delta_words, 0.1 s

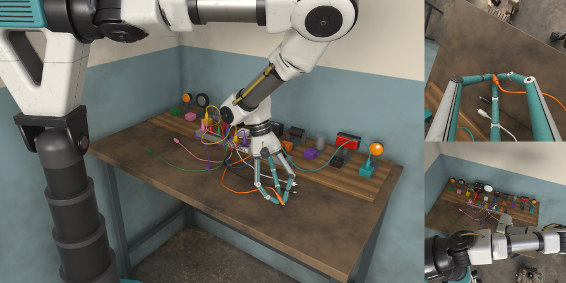R 189 580 767, 29 93 -22, -75 36 55, 9, tips 0 -12 198, 9 5 198, -9 5 199. Base. Camera 608, -1 46 89, 100 1 0

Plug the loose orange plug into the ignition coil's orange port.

R left 3 up 27 away 2 tipaway 0 close 9t500509497i487493495m513493494 B500500500
